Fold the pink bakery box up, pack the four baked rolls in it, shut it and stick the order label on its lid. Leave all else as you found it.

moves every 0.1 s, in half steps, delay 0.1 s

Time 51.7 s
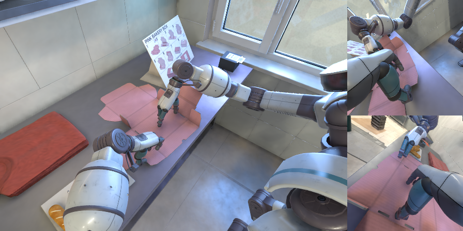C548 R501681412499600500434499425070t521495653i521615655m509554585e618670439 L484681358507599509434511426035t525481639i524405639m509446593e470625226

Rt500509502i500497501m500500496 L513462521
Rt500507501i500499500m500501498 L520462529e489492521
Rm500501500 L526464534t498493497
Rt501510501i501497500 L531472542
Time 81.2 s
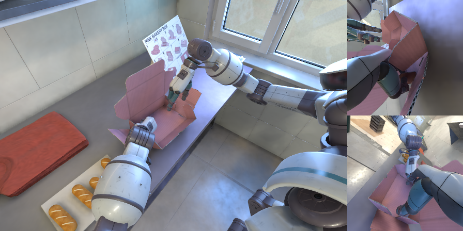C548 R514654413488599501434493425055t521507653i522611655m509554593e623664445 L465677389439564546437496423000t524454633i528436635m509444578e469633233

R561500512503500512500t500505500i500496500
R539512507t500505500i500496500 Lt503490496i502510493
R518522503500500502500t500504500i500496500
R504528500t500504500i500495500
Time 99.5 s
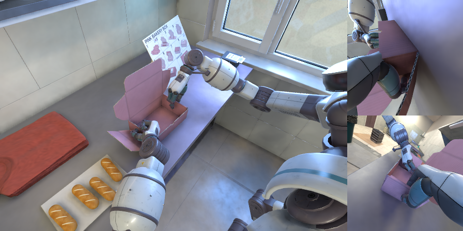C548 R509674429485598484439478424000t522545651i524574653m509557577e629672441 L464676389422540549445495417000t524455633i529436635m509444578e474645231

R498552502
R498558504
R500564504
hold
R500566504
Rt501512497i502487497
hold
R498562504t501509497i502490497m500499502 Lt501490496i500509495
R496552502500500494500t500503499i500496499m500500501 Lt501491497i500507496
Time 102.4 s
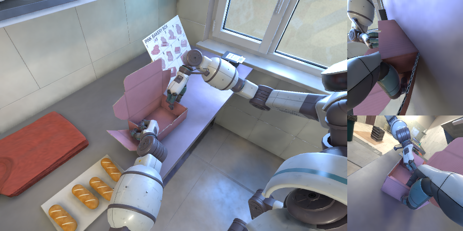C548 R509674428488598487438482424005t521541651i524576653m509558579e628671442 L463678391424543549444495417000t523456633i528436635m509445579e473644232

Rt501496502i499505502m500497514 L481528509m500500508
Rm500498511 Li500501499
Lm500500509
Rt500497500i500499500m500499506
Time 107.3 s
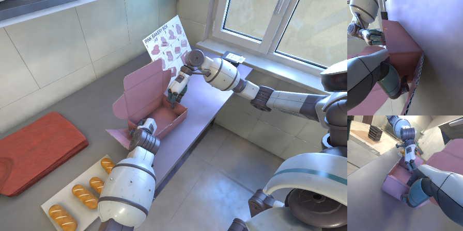C548 R509674429485598486436480426000t523545652i525570652m509558578e630672442 L462678390432558546441494420000t523456633i528435636m509444578e470637234

L492498499480506467500t501503500i500497500
R498514500 L501486488477506461500t501507500i499491500m500502504
L513474477475508456500t500509500i498487499m499500507
L518478475473506452500t500510500i498487499m499500507
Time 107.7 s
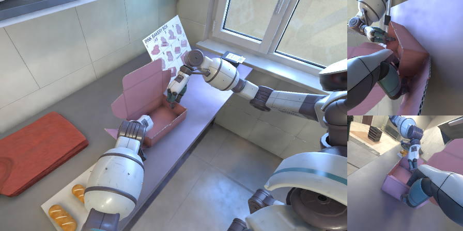C548 R509674429486598485436480426000t523545652i525570652m509557578e630672442 L462678389449577539436497423001t524459634i528431636m509445580e466629237

L521486479473504452500t500509501i499490499m500500508
L521498483471504452500t500504500i499495500m500500507e488494537
L519504485471504452500t500500499m500501505
L519510487471502452500t500498499m500500503
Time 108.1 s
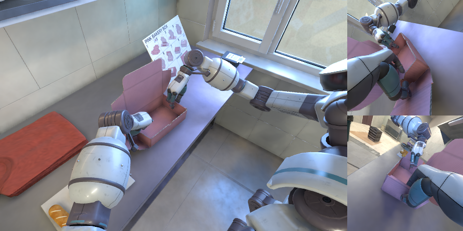C548 R509674429486598485436480426000t523545652i525570652m509557578e630672442 L468675383480595524433505425019t524470634i526417635m509445590e464626242

L517512487471502456500t500498499
L510508493480502473500t500499500m500500501
hold
L500502500498500498500
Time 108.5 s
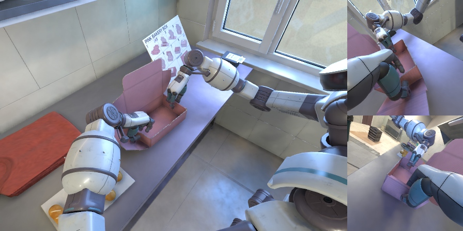C548 R509674429486598485436479426000t523545652i525570652m509557578e630672442 L473676380508599507434510425016t524468633i526417635m509446593e463628249

hold
Lt500499500i500501500
L494506504t500495500i500505500
L490506507500502500500
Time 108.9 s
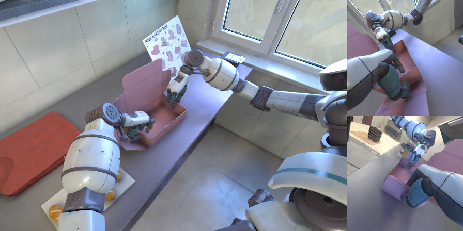C548 R509674429486598485436479426000t523545652i525570652m509557578e630672442 L473676380509599506434510425015t524467633i526417635m509446593e463628249

Li500505500
L496502502500502500500t500498500i500505500
Li500505500
Lt500498500i500505500
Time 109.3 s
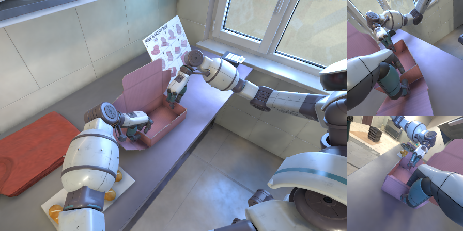C548 R509674429486598485436479426000t523545652i525570652m509557578e630672442 L472676380509599506433510426007t524462633i526424635m509446593e463629251

Lt500497500i501505500
Lt500496500i501505500
Lt500496500i500505500
Lt500496500i500505500
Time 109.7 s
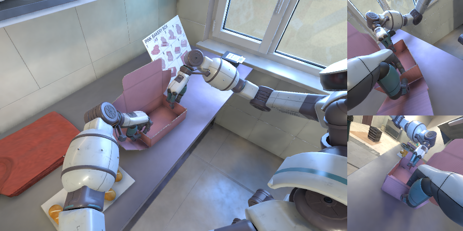C548 R509674429486598485436479426000t523545652i525570652m509557578e630672442 L472676380509599506433510426001t524459633i527430635m509446593e463629251

Lt500496500i500504500
Lt500500499i500501500
Lt501496498i501503498m500500498
Lt502490494i502509494m500500496
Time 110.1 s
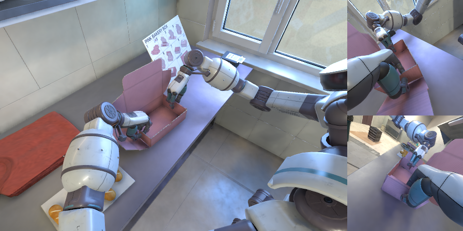C548 R509674429486598485436479426000t523545652i525570652m509557578e630672442 L472676380509599506433510426000t524457633i528434635m509446593e463629251

Lt502483491i503515490
Lt502483491i503514490m500500496
Lt502482491i503516490m500500496
Lm500500496
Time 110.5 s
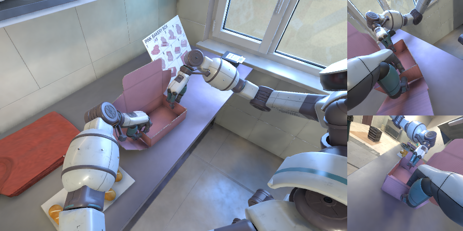C548 R509674429486598485436479426000t523545652i525570652m509557578e630672442 L472677380509599506433510426000t524454632i528436634m509446588e463629251

L496506502500500498500m500500496
L494514502498500498500t503482490m500500496
L494522504498500498500
L496528504498502496500m500500496
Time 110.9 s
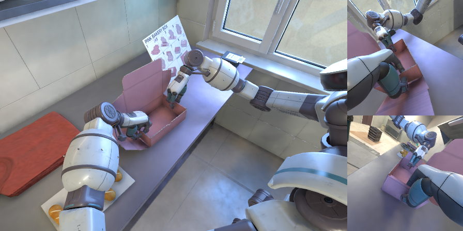C548 R509674429486598485436479426000t523545652i525570652m509557578e630672442 L472677381509599505434510426000t524454633i528436634m509445583e463629251

L496528502
hold
Lm500499499
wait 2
R498522498498502500500t500516495 L498518496t502484492i503515491
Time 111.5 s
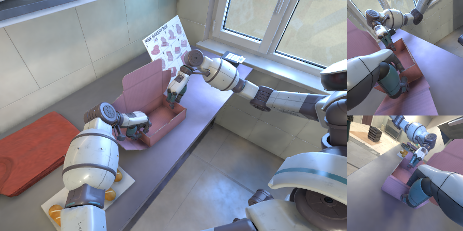C548 R509674429486598485436479426000t523545652i525570652m509557578e630672442 L472679381511599504433511426000t524454632i528435634m509445579e463630253

R498530498498504500500 L500516496t502486493i502513492
R500540498498504498500t500515495i501491497 Lt502487494i502512493
R500550500 Lt502488495i502512494
Lt502489495i501511494
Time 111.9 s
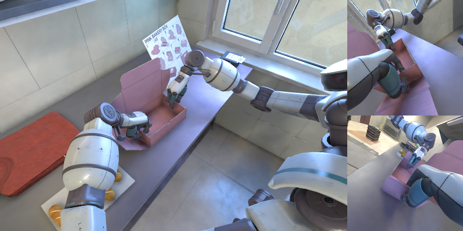C548 R509674429485598485435479427000t523545652i525570652m509558578e630673441 L472679381511599504433510426000t524454632i529435634m509444579e463630253

R500548500
Lt502490496
Li500510495
L498514498500500500500
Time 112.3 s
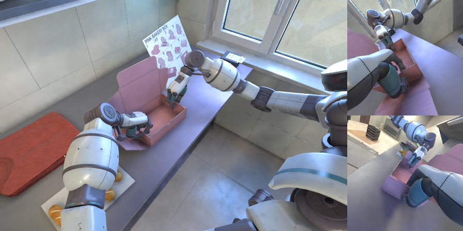C548 R509675429485598486435479427000t523546652i525570653m509558578e631673441 L472679381511599504433510426000t524453632i531435634m509444579e463630253

hold
Rt500511497i501493498m500498500 Lt501493497
R496544496500500496500t500504499i500498499m500499500 L498510496t500498499i496504497
R494540494502500494500t500499500i500501500m500500501 L498508496t500501500i498500500
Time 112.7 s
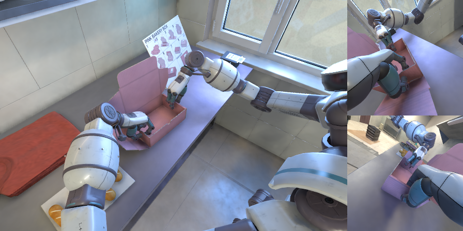C548 R509675429485598486435479427000t523546651i525570653m509559578e630673441 L472679381510599505434510425000t524453632i536435636m509444579e463630253

R494538494502500494500m500500501 L496504496i499499500
R496534496t500501499 L494498496t501501500i501499500e498490498
R498532498t500501499i500502500 L494492498t501501500i501498500
R498528498t500498500i499505501m500500503 L494486500t500504501i499494500m500501504
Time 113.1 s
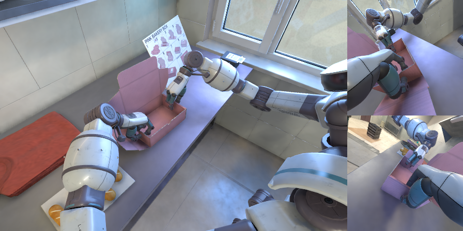C548 R508675428486598488434482427002t523542652i525571653m509558576e629672442 L472678380511599504434510426000t524455632i534434636m509444579e463630252

R498520498503500492500t499492500i498510501m500497506 L494474502t500509501i496489500m500501508
R496510496511500485500t499486501i498514502m500496511 L490458505t500511502i494487499m500502509
R494502494519500479500t499485501i498514501m499498517 L486434505t500511502i495489500m500500508
R491498491524500474500t500491501m499500514 L482418501t500511502i496490500m500500506e492468507
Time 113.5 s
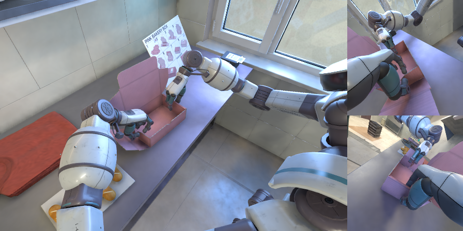C548 R508675428490599492434487426013t522534652i523581654m509555579e628670443 L471672380511599504433510426008t524463633i531423636m509446586e462628252

R491500489526500472500m499501511 L471418488502500500500t500507501i497493500e495466492
R489506489526500472500m500502512 L458428471504500502500t500503499i497496500e499470480
R489508491523500478500 L447436457506500502500t500499499e502474470
R491508489517500485500m500500499 L443442452506500502500t500498499m500500501e505476462
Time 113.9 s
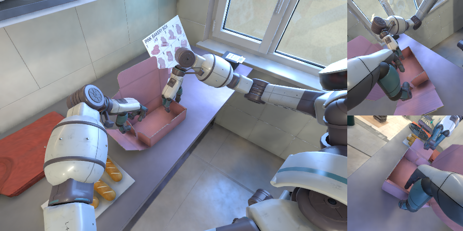C548 R507675427509599510434513426027t522525653i522591654m508554595e618661445 L465655378510599506433511426023t524473634i526413635m509446592e461621250

R493510490m500500496 L451452459506500500500
R496514494500500500500m500500496 L466468470
R498520498496500504500m500499498 L483486485500500500500
R498524498494500506500
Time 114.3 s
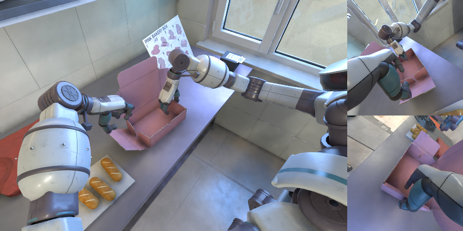C548 R506676425515597517435523428027t522525653i522590654m508555595e614659445 L455645369510599511433514427021t524471634i525413635m509446593e462617244

R498526498494500506500 L500500500
R500528498496500502500
R500528500498500500500t500501500i500504501
Ri499505502
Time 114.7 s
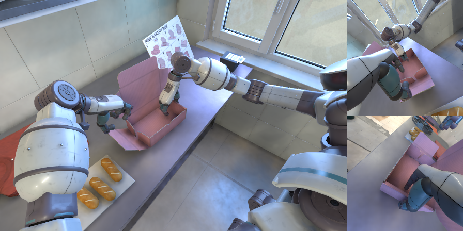C548 R505679425510599513434517427026t522524653i523586653m509554593e616662444 L454644368509599510433514427021t524471633i525413636m509446593e462617244

Ri499507502
Rt500503499i499509502
Rt500504499i499510502
Ri498511502 Lt501503504i499495506
Rt499505500i498512502 Lt500514515i497482516
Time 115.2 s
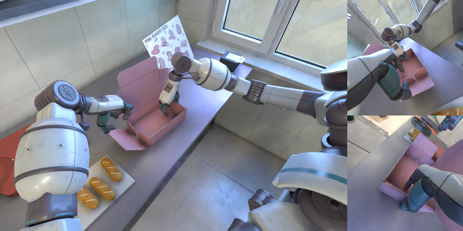C548 R505679424509599512433515427026t522523653i523585654m509554593e617663444 L454644368509599510433514427021t524471633i525413636m509446593e462617244

Ri498513502 Lt502530519i497468517
R502526500i498514502 Lt498535513i498469510
Rt500505500i498515502 Lt497528504i499478501
Ri498515502 Li500490499
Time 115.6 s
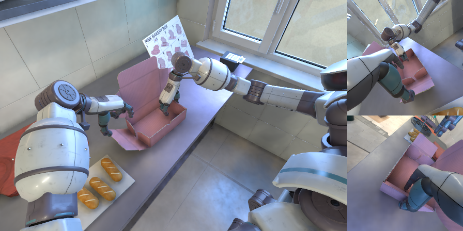C548 R505679425509599512433515427025t521525653i522586654m509554593e617663444 L454644368509599510433514427066t525499653i521381654m509446593e462617244

Ri498516502 Lt498505499
Rt500504499i498517502
Ri498517502 Lt502492501i509497500
Ri498518501 Lt503486503i509500501
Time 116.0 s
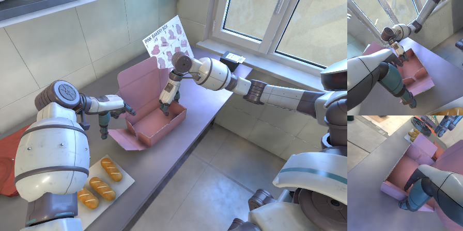C548 R505679425509599512433515427024t521526654i522587654m509554593e617663444 L454644369509599510433514427084t521513652i522372653m509446593e462617244

Ri498519501 Lt504474504i507518505
Lt503473502i502518505
Ri497520501 Lt503478500i500517503
Ri497521501 Lt502485498
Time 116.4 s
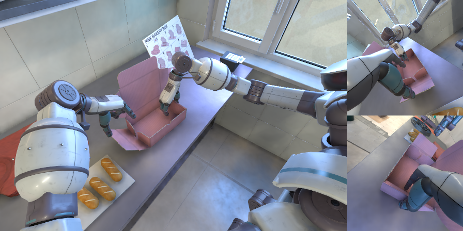C548 R505679425509599511433515427024t521526653i522587654m509554593e617663444 L454644369509599510433514427053t525489656i530385658m509446593e462617244

Lt501489498i500501500
Ri497522501 Li501495499
Lt501496499
Ri497523501
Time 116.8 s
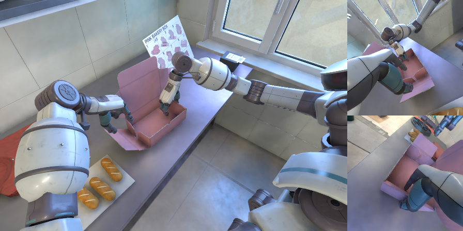C548 R505679425509599511433515427024t521526653i522587654m509554593e617663444 L454644369509599510433514427031t527472654i530396659m509446593e462617244

Ri497524501 Li500494499
hold
Rt500502499i497525500
hold
Ri497525500
Ri497526500 L494504500
Rt501501500
hold
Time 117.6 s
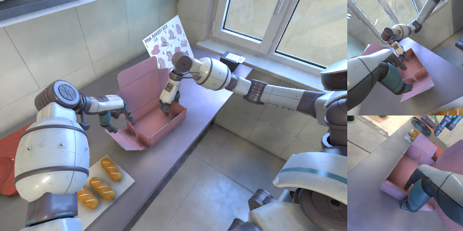C548 R505679425509599512433515427024t521527652i522589654m509554593e617663444 L454644368509599510433514427029t528470653i530395659m509446593e462617244

Rt501500501i497526500
Rt500500501i497526500
hold
Rt500499500i497527500 L481506483502494500500t493500500i491484496
L457510451504482498500t493498500i491488496
L439518428506474496500i493494496
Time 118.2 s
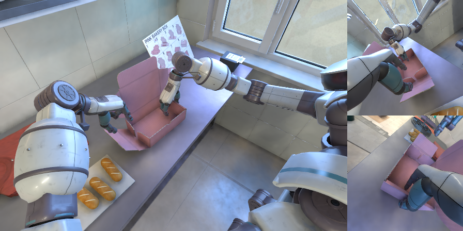C548 R505679425509599511434515427025t522526653i522590654m509554593e617663444 L453644367509599511434514426031t527470653i528392659m509446593e463617242

Ri497527500 L437530424508476493500i498500497e529488418
L444550436510482493500e527492430
L453570449511486491500i500503499e526502442
L468588468511492491500i499507500e520512463
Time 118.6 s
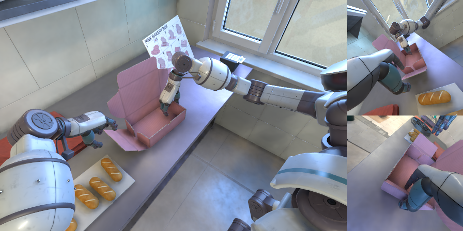C548 R505679425509599512433515427026t522526653i522591655m509554593e617663444 L441650352510598518448521417031t521468653i522388655m509446593e468615226

L487598491510496493500i499510500e511518483
L509580513508498495500i500511500
L526542532i500511500
L533504544506504498500t500503500i501511500
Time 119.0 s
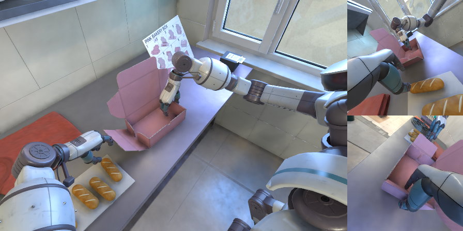C548 R505679425509599511434515427026t522526653i522591655m509554593e617663444 L439667350515596526453530417026t521468653i521398655m509446593e471619221

L533480548510512495500i501510500
L536468552511516491500t500502500i501510500
Ri497525500 L540464557513518489500t500501500i500505500
L544468563515520489500e483520549
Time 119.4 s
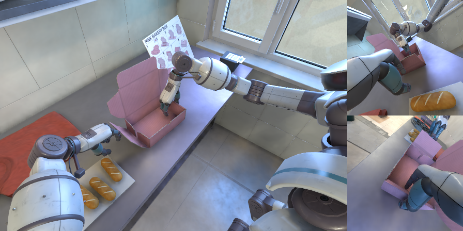C548 R505679425509599511434515427027t522526653i522591655m509554593e617663444 L447664359520593530449536422022t521471653i522411655m509446593e469622226

L546478565515520487500t501491499i501507499m500500499
L546492563513516489500t500499500i500502500m500499500
Ri498524499 L544506557509510491500t500497499i500503499
L537514550506504494500t500502500i500498500
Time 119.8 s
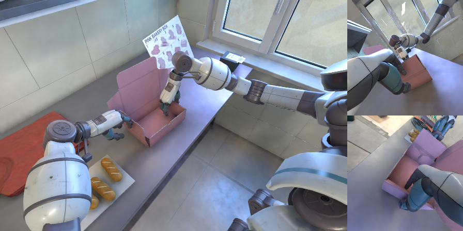C548 R505679425509599511434515427027t522526653i522591655m509554593e617663444 L458658373531588536442548434014t522466653i523418654m509446592e466628237

L533522542e496516526
L526530534498500500500i499496501e497508518
L522532529494500504500i499495502e495502520
L515526521492500507500i499494502
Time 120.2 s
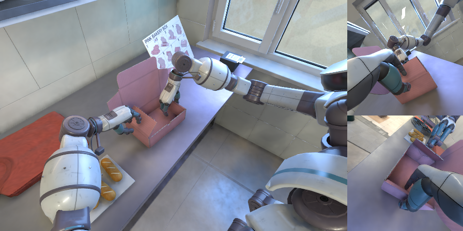C548 R505679425509599511434515427026t522526653i522591655m509554593e617663444 L466661381534586537442551436015t521468653i523420653m509445593e465631243

hold
Lt500499500
hold
Ri498523500 Lt500498500
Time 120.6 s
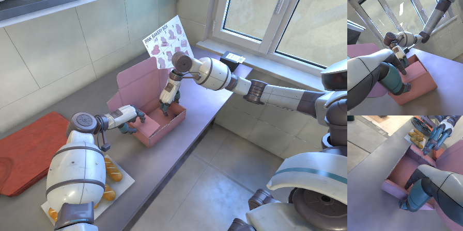C548 R505679425509599512434515427026t522526653i522591655m509554593e617663444 L468664383531588535440547435019t521469653i523415655m509445593e465631245

R498530498 L498512502494500504500t500499500i500505500
R500530500 L498520502483500515500t500500501i501507500
R500530502 L498526504474500524500i501508499
L498526506470500526500i501510499
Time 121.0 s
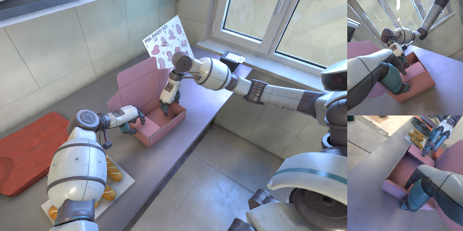C548 R505679425509599511433515427027t522526653i522592655m508554593e617663444 L468666383525593528437537432018t521469654i523417656m509445593e464630246

L500526506470500526500t500496499i500505499
Ri498520500 L500528506470500528500t501491498i502509498m500501498
L500528506470500528500i501507498m500501497e487472541
L502526506470500528500t500495499e487472545
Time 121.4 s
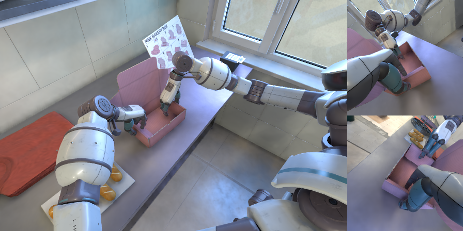C548 R506679425509599511434514427027t522526653i522593655m508554593e617663444 L468670384506600507433509426010t522465653i524424654m509446592e462625253

Ri498519500 L502524506470500526500t500496499m500500498e489476547
L500522506472500526500t500495499i500504499m500500498
Ri498518500 L498518506474500524500t501494499i501505499m500500498
L496516504477500520500t501493499i501506499m500500498
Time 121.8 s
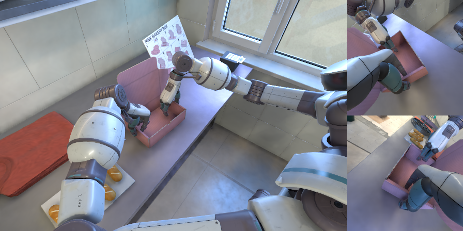C548 R506679425509599511434514427027t522526653i522593655m508554593e617663444 L469674384487598486434481427008t522463653i524426654m509446589e459620263

Ri498517501 L494518500483500513500t501492498i501507498m500500498
L492518497491500509500t500490497
Ri498516501 L489518493494500504500t500488497i501507498
Ri498515501 L487516493
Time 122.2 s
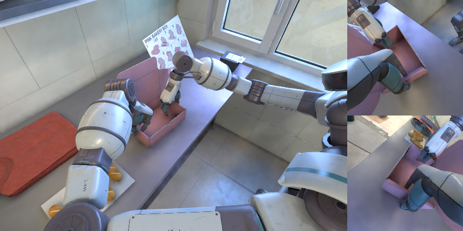C548 R506679425509599511433514427027t522526653i521593655m508554593e617663444 L469674384478595477436469430008t522465653i524426653m509446587e458618270

L487514493498500498500t501486497i501509498m500500499
Ri499513500 L487508493502500496500t501485496i501510498m500500498
Ri499511500 L490506495506502494500t501484496i501511498
Ri499510500 L490504495511500489500i502513496
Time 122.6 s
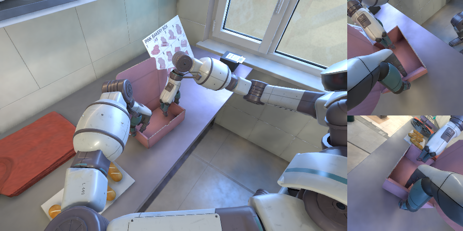C548 R505678425508599511434514427029t522526653i521595655m508554593e617663444 L468674383480596479436471429008t522463653i524426654m509446586e459618268

Ri499509500 L490502495515500485500t501484495i502514495m500500499
Ri499508500 L490502495517500483500
Ri499507500 L490502495519500483500t502484495i503516494m500500499e505506462
Ri499507501 L492502495521500481500i503518494m500500499
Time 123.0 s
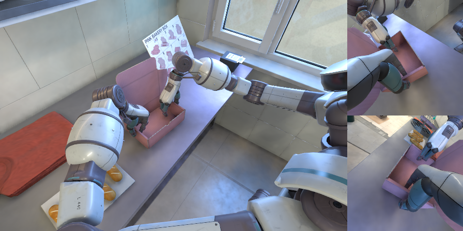C548 R505679425508599511434513426028t522526653i521594655m508554593e617663444 L467673382491599490433486427005t522461652i524425654m509446585e459620262

Ri499506501 L492502497519500483500t502484495i503521493
Lt502483495m500499499
Ri499505501 Lt503482495i504522492m500499498
R502530504 Lt502481494i504524491
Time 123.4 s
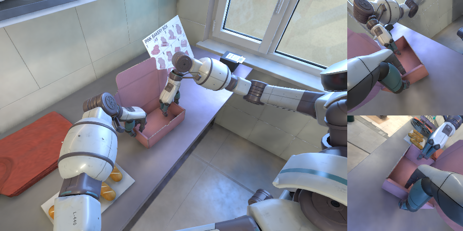C548 R505679424508599511434514427028t522526653i521594655m508554593e617663444 L467673382499600500433500426004t521459652i524425655m509445583e461622256

Ri500504501
Ri500503501 Lt503479493i505525490m500500499
hold
Ri500502500 Lt503477492i504527489
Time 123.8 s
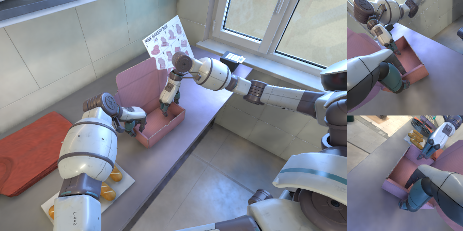C548 R505679424508599511433513427028t522526653i521593655m508554593e617663444 L467673382500600500433500426004t522459652i526426655m509445582e461622255

Ri500502500 L498504500i502528488m500500499
Ri500501500 L494502498506500494500t502476491i504529488
L490502495513500487500t503475491i505529488m500500499
Ri500500501 L489504493515502485500t501474490i500529486m500500499
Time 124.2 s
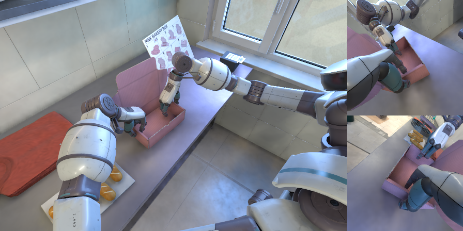C548 R505679424508599510433513427028t522526653i522593654m508554593e617663444 L466673382502600503433504426002t524458652i530428655m509445581e461622255

L491504493515502485500t501474491i500530486
Ri500499501 L494504498511500489500t503475490i504531485m500500499
Ri500499501 L494502500506500494500
Ri500499501 Lt504476491i505529487
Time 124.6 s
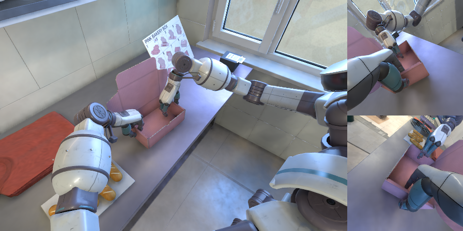C548 R505679424508599511433513427027t522526653i522592655m508554593e617663444 L466673381511599513434517427000t522454651i525431653m509445580e462626250

Ri500499501
Ri500498500 L496502504t504478491i505527488m500499499
L498506504t504482493i504524489
L498512504t503484494i503521491
Ri501497500 L496524502502500498500t503486495i503519492
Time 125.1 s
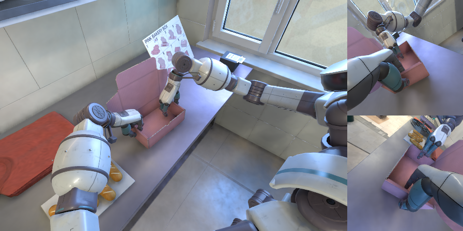C548 R505679424508599511433513427027t522525653i522592655m508554593e617663444 L466673381512598513434517427000t522454651i524431654m509444579e462626249

L494536500504500496500t503487496i503518493
L494548500504500496500t501487496i503517493
L494554500
Ri501496500 L496548500t501488496i503516494
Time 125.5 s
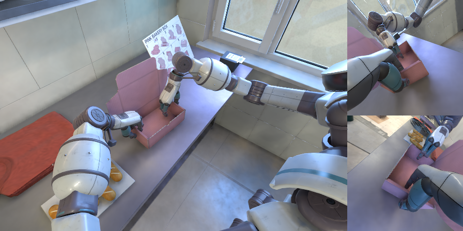C548 R505679424508599511433514427027t522526653i522593655m508554593e617663444 L466675381513598516434521428000t522454651i525430654m509443578e463628249

Ri501495500 L496548502
Ri501494500 Le500506502
hold
Ri501493500
